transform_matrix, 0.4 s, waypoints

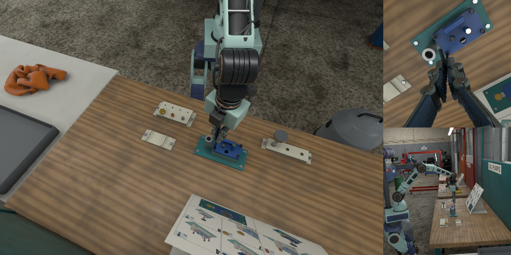R 595 -62 150, 0 -1 -100, 61 79 0, 4. Base. Camera 888 -139 681, -52 -1 -85, -4 100 1
matrix: -0.790 0.613 0.005 0.595 0.613 0.790 -0.007 -0.062 -0.008 -0.003 -1.000 0.150; gripper: 0.004
base: 0.000 0.000 0.000

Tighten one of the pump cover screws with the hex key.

matrix: -0.058 0.998 0.002 0.594 0.998 0.058 -0.009 -0.061 -0.009 0.001 -1.000 0.147; gripper: 0.000
base: 0.000 -0.001 0.000
